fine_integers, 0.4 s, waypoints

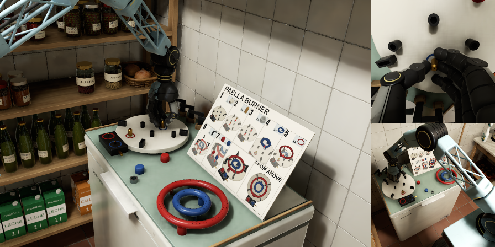R 820 255 925, 0 0 -100, -42 91 0, 10, tips 0 -15 175, 30 9 175, 0 18 178, -30 8 175. Base. Camera 120 -906 1623, 51 73 -46, 83 -55 5
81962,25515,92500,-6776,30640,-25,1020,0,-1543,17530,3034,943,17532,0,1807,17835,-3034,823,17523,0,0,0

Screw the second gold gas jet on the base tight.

81860,25594,92568,6549,30639,-15,0,0,-291,16996,3034,929,17535,0,514,17436,-3034,725,17523,1,0,1
